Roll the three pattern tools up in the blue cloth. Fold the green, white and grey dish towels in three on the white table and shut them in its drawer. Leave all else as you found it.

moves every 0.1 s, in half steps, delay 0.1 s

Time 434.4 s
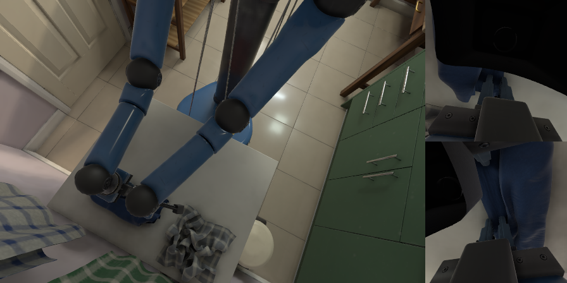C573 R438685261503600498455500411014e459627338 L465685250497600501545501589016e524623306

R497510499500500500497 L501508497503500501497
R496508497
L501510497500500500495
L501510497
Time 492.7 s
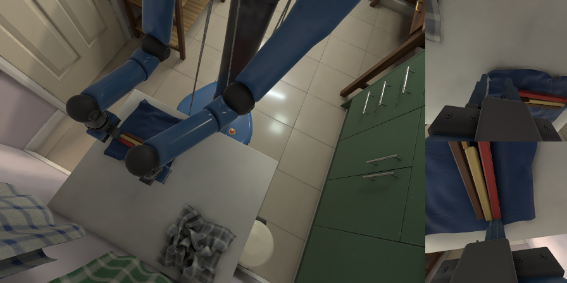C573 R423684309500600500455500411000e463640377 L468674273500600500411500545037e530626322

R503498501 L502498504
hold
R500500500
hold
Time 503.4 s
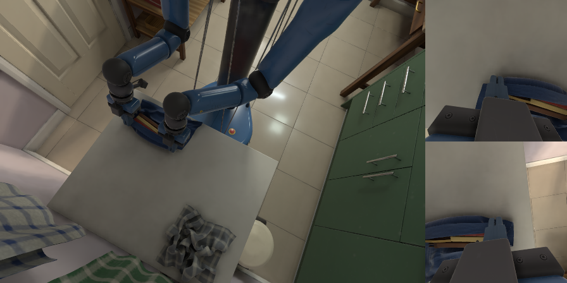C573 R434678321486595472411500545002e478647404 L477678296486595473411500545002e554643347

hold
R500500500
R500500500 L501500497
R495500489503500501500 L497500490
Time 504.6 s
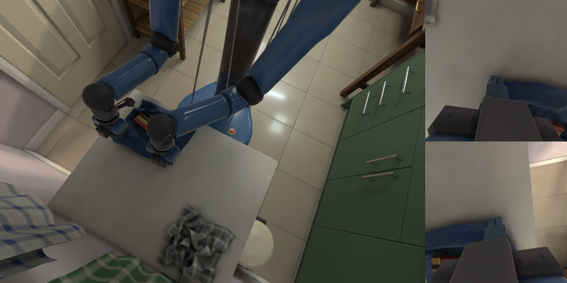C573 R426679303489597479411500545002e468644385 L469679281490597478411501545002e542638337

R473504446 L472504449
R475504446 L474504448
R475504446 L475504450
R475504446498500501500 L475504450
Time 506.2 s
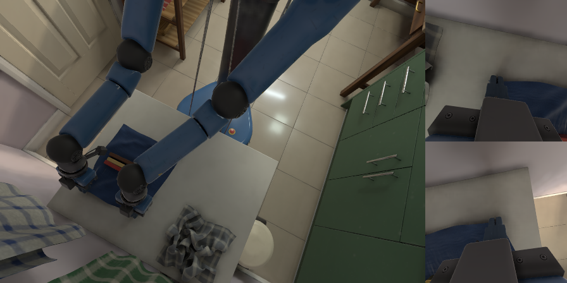C573 R404681260481591463411500546002e452624353 L448681239480589459411501545002e521613313

hold
hold
R504490507 L503494505
R506480512 L505484511502502499500
R509470518 L511476517504502500500
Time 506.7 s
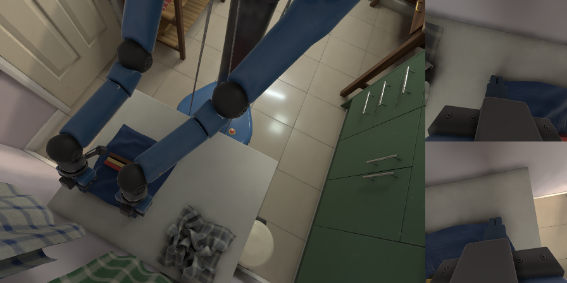C573 R404680260481591463411500546002e452625353 L448680240480589459411501545002e521614313

R511464526 L513470522504500500500
R514466531 L515472526504500498500
R515472535 L514476529504500498500
R516476537 L515480530
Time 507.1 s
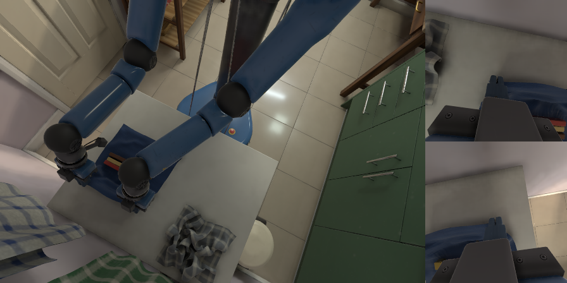C573 R407673266481591463411500546002e455629358 L451674244480590462411500546002e525619317

R518480540 L516484532502500499500
R519482542502498499500 L519486533
R519486542 L519488533
R519494542 L519496533
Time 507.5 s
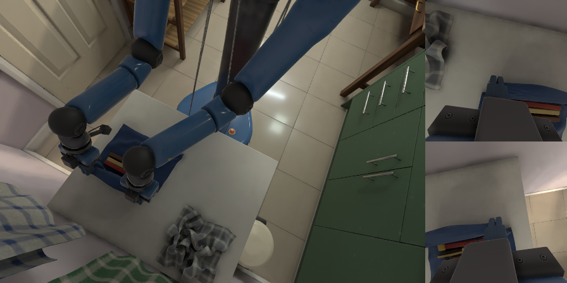C573 R411668274481591463411500545002e458634365 L455670251480591463411499546002e529625321

R519504542 L520504535
R518512540498502501500 L519510533497500499500
R517518538496502502500 L518514531
R516522537496500502500 L518518531496500502500
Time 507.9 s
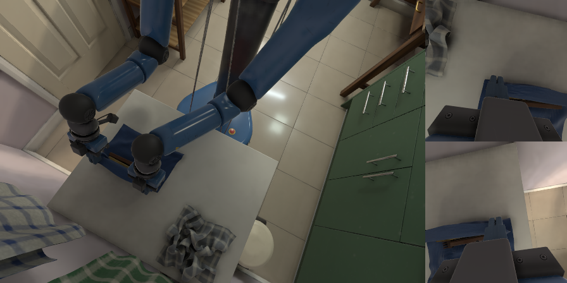C573 R416669283481591462411500545002e462639373 L459671259480591463411500546002e534631327

R516524537496500502500 L518520531
R515528535497500504500 L516522528496500502500
R513530529497500504500 L513522522494500501500
R509528522496500502500 L511518517
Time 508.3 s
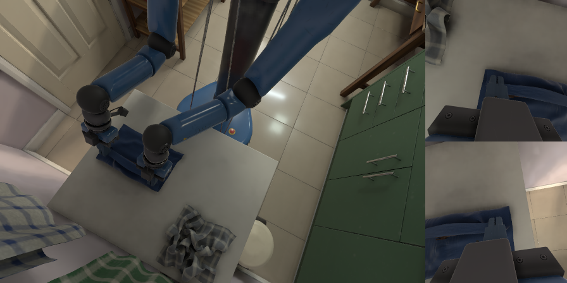C573 R419674291480589460411500545002e467643383 L462675266479590461411499546002e540636333

R504520516496500502500 L508514512498500501500
R500510509 L504508503498500501500
R499504503 L502504499
hold
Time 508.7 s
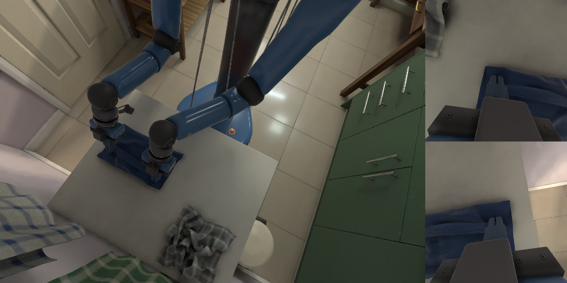C573 R421679295480588458411501545002e470645389 L464678269478589459411499546002e543638336

hold
hold
hold
R495500498487502509500 L502500499485498505500
R494498496474502515500 L502500499471498513500
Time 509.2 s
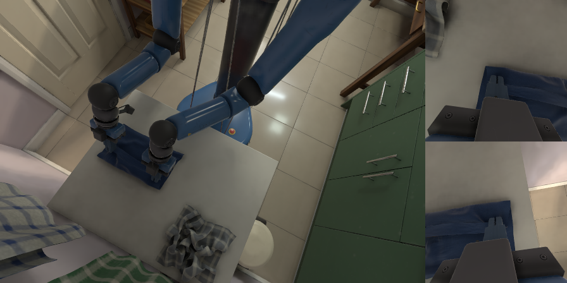C573 R421679295479588458411501545002e470645389 L464678269478588459411499546002e543638336

R494496496469500518500 L502498499467500514500
R494494496471500517510 L502496499469500514510
R495498498481502512505 L502498499479500508505
R496500500492502506507 L501500497491500505507
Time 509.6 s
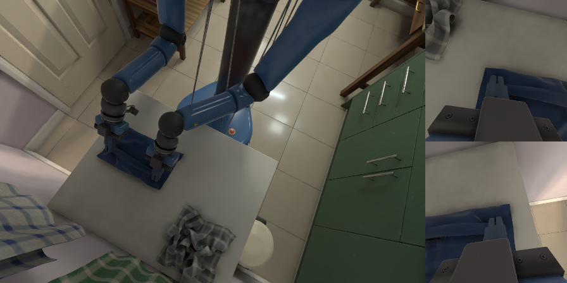C573 R421678294471577443411500545002e475646398 L464678269471577443411500545002e550642343

L501502497
R497502499499500503508 L499502498497500499506
hold
R502500504498500501500 L501498502498500501509
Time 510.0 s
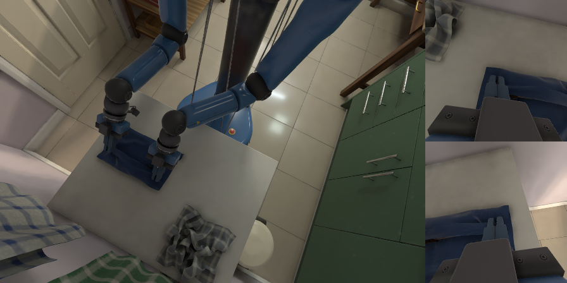C573 R420678294468572438411499546005e476647400 L464678269468572438411500545005e552643344

R505500509 L505500509
R507502514 L508502516
R510502520 L513502521
R511502521 L513502522
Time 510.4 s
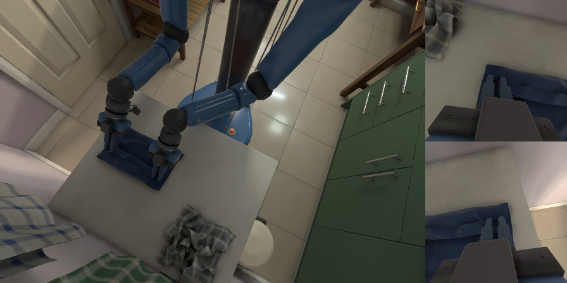C573 R421679296467571438411499546012e478647403 L465679271468571437411501545013e554643345

R512502523 L512502523
R509502522 L512502523
R510504524 L513502522
R511500521502500499509 L514500524502498499508
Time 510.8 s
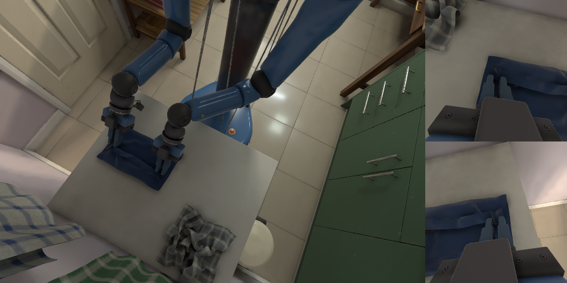C573 R423679301467571438411499546012e480647407 L468679276468571437411501545013e557644348

R511492521511500495500 L517492525511498495500
R509482522523500488518 L518482527523500488517
R508474521530500485500 L519476529530500485500
R507474519530500485500 L518476527530500485500
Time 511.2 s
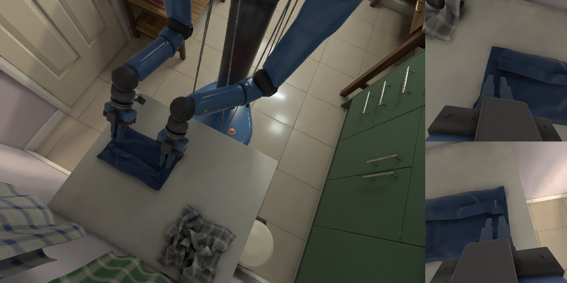C573 R426677306471578444411499546012e480647408 L471677281472577443411500545015e559645349

R505484513518500491500 L513484516520500490500
R503494505507500496500
hold
hold
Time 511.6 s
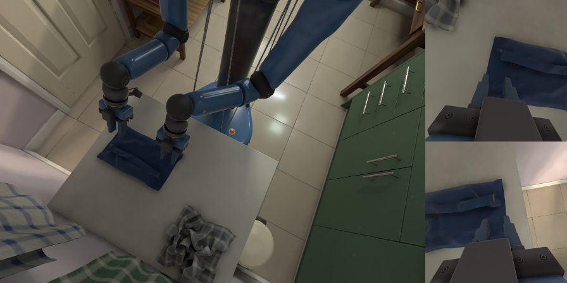C573 R427674309477587456411499546030e477647402 L474674285478587455411500545030e556644347

hold
hold
R498500496503492501497 L496498497501508497500
R498500492505484502500 L491498496502516495495
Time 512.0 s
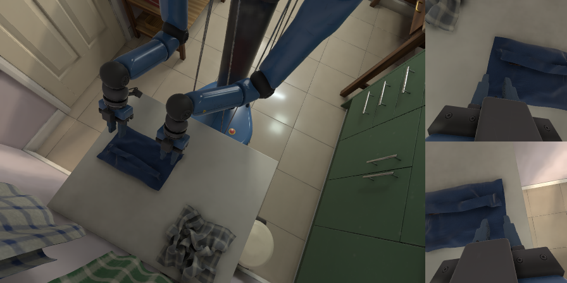C573 R427674309477587456411499546030e477647402 L474674285478587455411501545030e556644347

R496500488509476504500 L487498493502524490500
R495498485512470505500 L486500489503532487492
R494498483513466504494 L485500488504534487500
R495498485513466504491 L486498489504534487496
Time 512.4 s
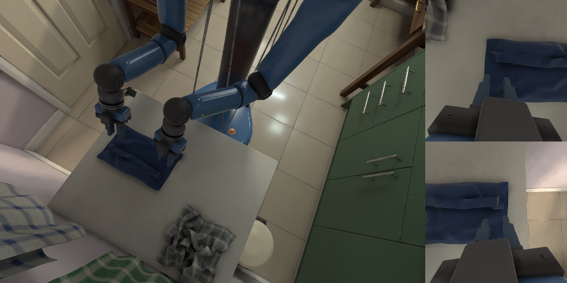C573 R426674306482589458404494529027e474646397 L472674283476589461420506560022e552643344

R495498485512466505500 L486496489502534486500
R495498485513466507496 L486498489502534486497
R495498485514466506500 L486498489504534487500
R496498484513466504497 L486498489504534487496
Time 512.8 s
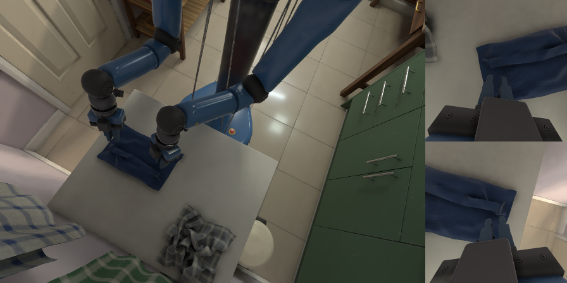C573 R425674303488592463401488502014e470645390 L468673281477592469440512579015e547640340

R495498485513466504500 L486498489504534487500
R495498485512466505500 L486498489503534487500
R495498485512466505500 L486498489503534487500
R495498487513466504496 L487496488504534485496
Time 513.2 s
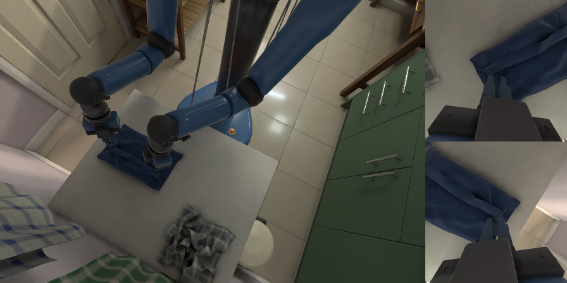C573 R423673299494595470404486474011e466642382 L465673278480595478464514592011e541637335

R494498488513466504500 L487496488504534485500
R493498486514466506495 L487498488503534487495
R492498484513466507500 L488498490503534487500
R495498485512468505500 L486498489503534487500
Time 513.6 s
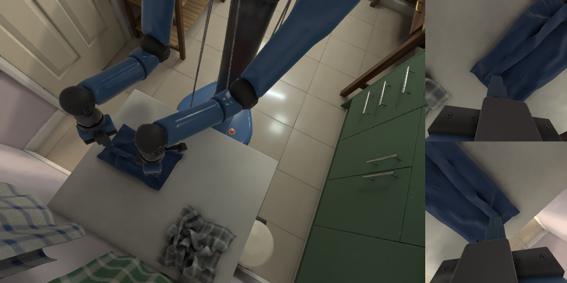C573 R422673296497598479415486448000e462639375 L462673276485598485492514599000e535632329

R497500481511466504500 L478500491503534487500
R500502478511466504500 L471502492504534489500
R503504474510466502500 L464504491504534491500
R505506470510466502500 L461506493505534493500
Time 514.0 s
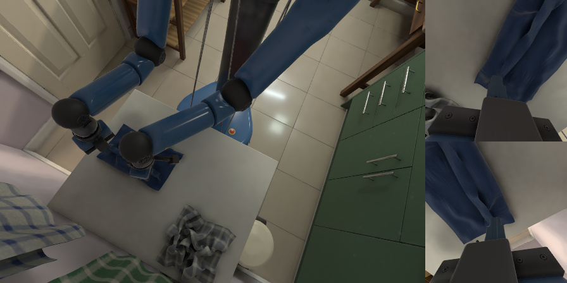C573 R421673292498599487432489427000e459636367 L457673274491599490519511597000e528625324

R505508470510466502500 L462508495505534493500
R505510475509472500500 L468510494505528493500
R503518487506484499500 L482516496504516496500
R504522498505494497500 L496522500505506497500
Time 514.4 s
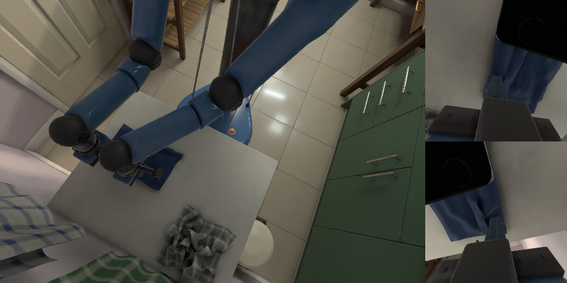C573 R422675286499600495453495412000e457631360 L449675272496600497543505590000e518614319

R504514503 L501516502504500498500
hold
R500500500
hold
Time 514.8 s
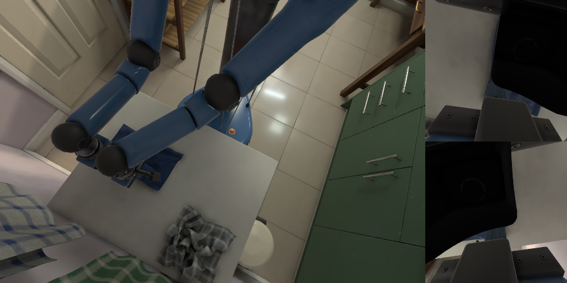C573 R423679285501600497455498411000e457630359 L448678272497600499546502589000e516611317

R500500500 L501500502
R503506505502502499500 L502508504502500499500
R505514511504502498500 L505516509504500498500
R507510514 L507512514
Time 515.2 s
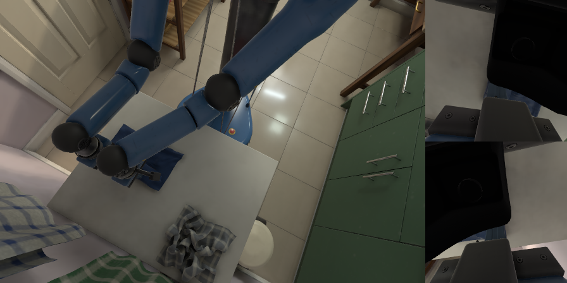C573 R423679286501600498454498411000e457630359 L448679272498600500546501589000e516611317

R509504518 L511506521
R511502521 L514506524
R511502521 L514506524
R511502521 L513506525
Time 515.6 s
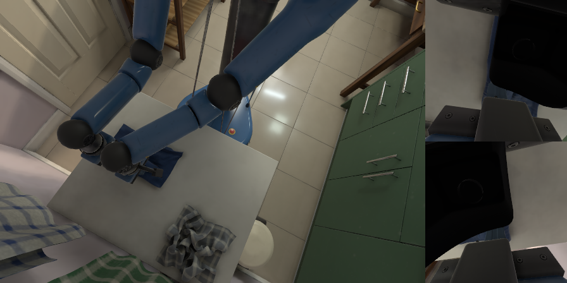C573 R425681289501600498454499411000e458632362 L450680276498600500545501589000e518615320

R511502521 L513506525
R510500520 L513506525
R510500520 L514506524
R511502521 L515506526
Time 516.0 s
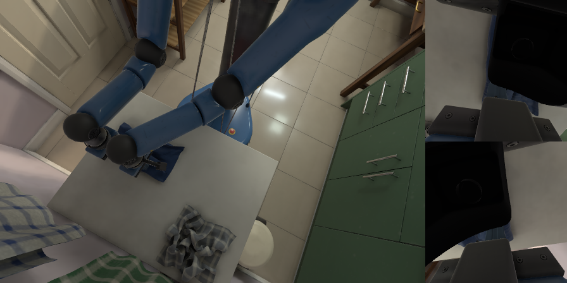C573 R427681294501600498454499411000e460635366 L453680281498600500545501589000e521620323

R511502521 L513506525
R512502519 L513508525
R512506519 L512512523
R509512518 L513518522
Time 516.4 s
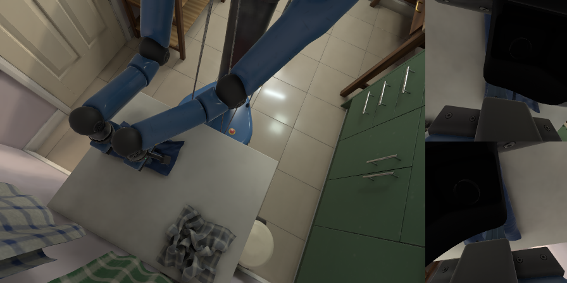C573 R429681298501600498454499411000e462638370 L455680285498600500545501589000e525625327

R508516516502500499500 L513524522
R509518522 L516526523
R511516526502500499510 L519524524504500498510
R512512528502500499507 L525518523503500496507
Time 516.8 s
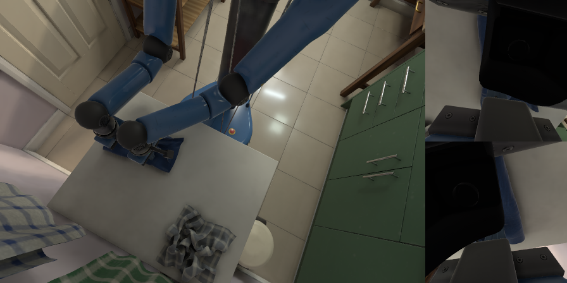C573 R432681303501600498454499411000e464639374 L457680290497600499546502589000e527628330

R512504528502500499520 L525504519502500499520
R510490529500500500500 L530484514499500503500
R507476528497500499524 L538470512497500504520
R504472521496500500500 L531470509497500504500
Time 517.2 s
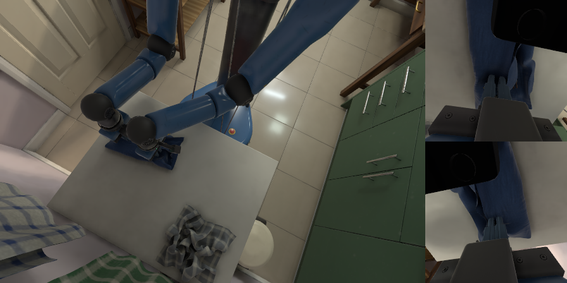C573 R434681309501600498454498411009e467642380 L463681294497600500545501589004e533633333

R504478516 L523478506
L513490503
R498498501
L499500498
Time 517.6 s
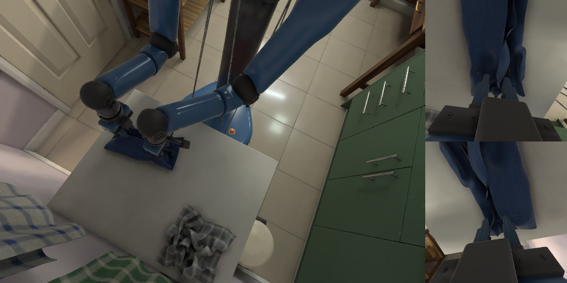C573 R435676312501600495454496411028e468643383 L468676296495600498545504589028e538636336

hold
hold
hold
hold
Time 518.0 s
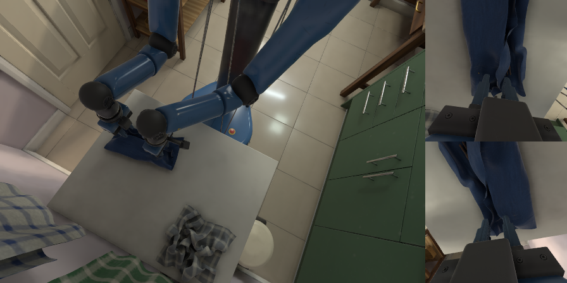C573 R434676312501600496454497411028e468643382 L468676295496600499545503589028e538636335

hold
hold
R496488504496498500500 L508488498497500504500
R490476512491498500503 L521476498495500507503
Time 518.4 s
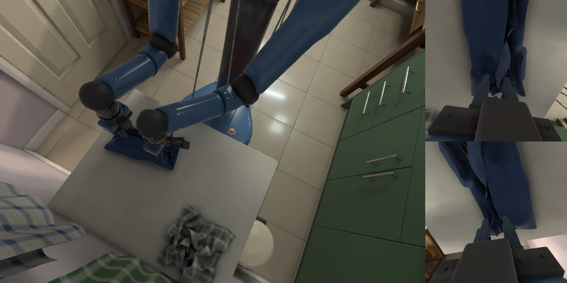C573 R434676312501600496454497411028e468643382 L468676295496600499545503589028e538636335

R482474522488500499500 L542474503495500507500
R474478533488500499500 L558480509496500509500
R470486538492498497500 L567488513499500507500
R467494541493498495500 L570494514501500506500
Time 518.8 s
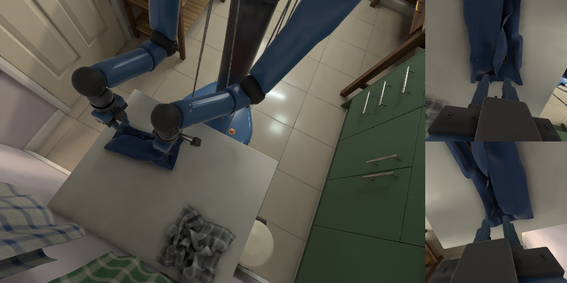C573 R431672316502599489455491411028e468644387 L475672295491599495545509589030e546640339

R467498541493500495500 L568498515503500505500
R469498540494500496500 L566498516503500505500
R474498533495498498500 L555498512501500506500
R483498524 L538498510
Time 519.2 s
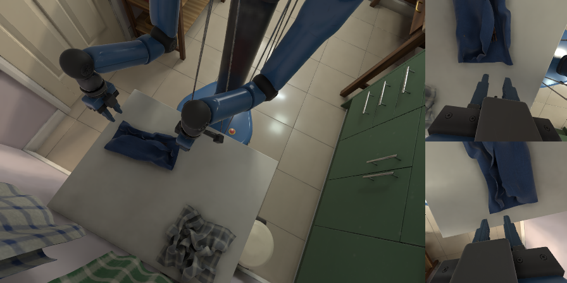C573 R423670326505598482455487412031e467645392 L492670299484599496545511589031e559645345

R491498513499500498500 L520500504
hold
hold
hold
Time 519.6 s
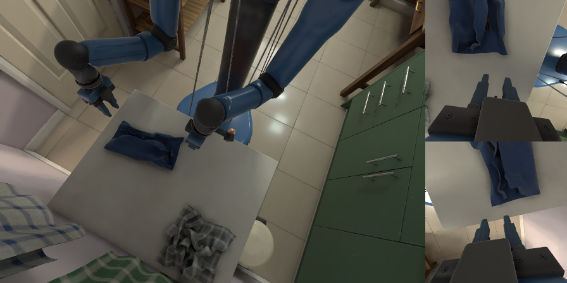C573 R421670329507598481455485412031e467645393 L497670300483598496544511589031e564646348

R507506496504500503497 L488506508501498497500
R515512495507500505495 L476512514501494493497
R522520491512502505500 L461520520503488487500
R528528488514502506500 L449524523504486485500
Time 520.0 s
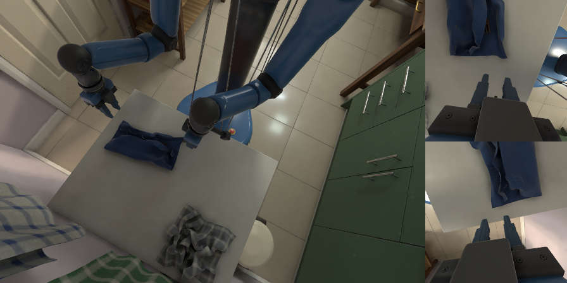C573 R422671328505599483456487411031e468645393 L494672302486599496543510590031e562645347

R528530488514502506500 L447526524504486485500
R526528489513502507500 L454526523503486487500
R520526490511500504500 L471524514503490492500
R513526491509500500500 L488520504504494496500
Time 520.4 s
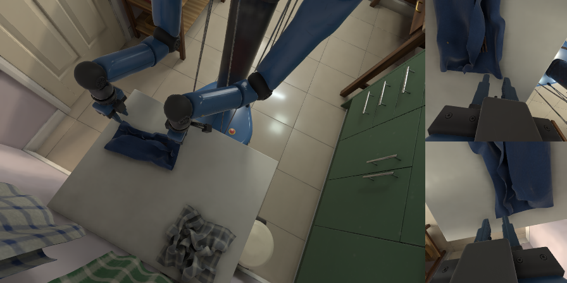C573 R428678326499600494455495411026e470645392 L483677307498600498533503594028e552643345

R506522490506500499497 L492516497504496498500
R501516488504500500500 L494516496503496501500
R495508487 L496512497
R495504487 L498506496
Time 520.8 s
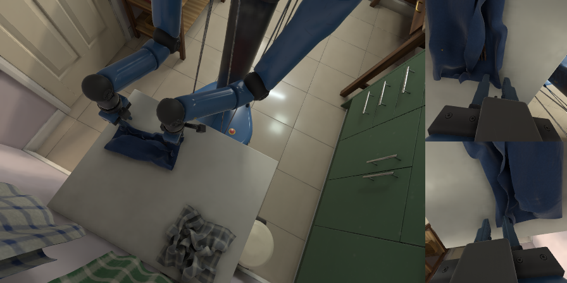C573 R430683324499600500455500411026e470645390 L481682307500600500529500596028e550642344

R495500489 L498504496
R496500493
R498500496
L500500500
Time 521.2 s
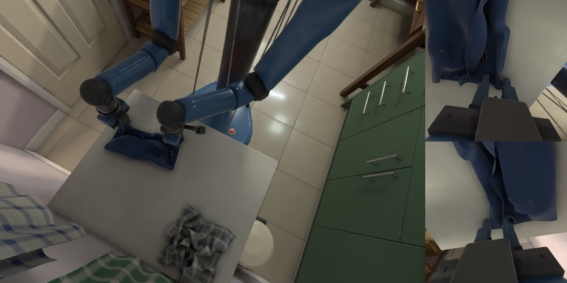C573 R429683321499600500455500411026e469644388 L481683306500600500529500596028e550642343

hold
hold
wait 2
R500502500502500499500 L502504499
R499506498 L502506499499500498500
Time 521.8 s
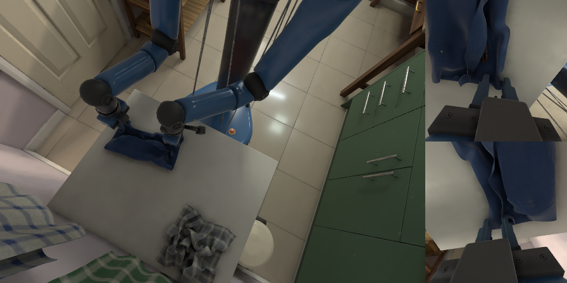C573 R429683321499600500455500411023e469644388 L481683306499600500529500596028e550642343

R499506498499500498500 L501508497
R499506498 L499508498
hold
hold
